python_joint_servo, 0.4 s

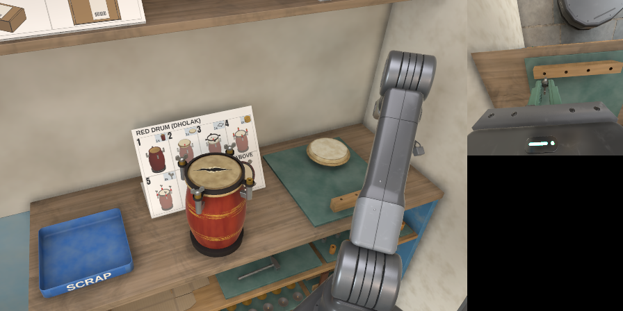R joints 61 54 69 0 57 -42, 287 -552 121, 0 0 -100, 33 94 0, 13. Torso joints 474. Base. Camera -112 510 967, 59 -52 -62, -66 -75 0
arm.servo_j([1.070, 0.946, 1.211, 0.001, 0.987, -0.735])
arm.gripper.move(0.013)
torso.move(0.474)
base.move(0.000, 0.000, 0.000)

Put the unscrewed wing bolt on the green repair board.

arm.servo_j([1.074, 0.983, 1.217, 0.001, 0.943, -0.739])
arm.gripper.move(0.000)
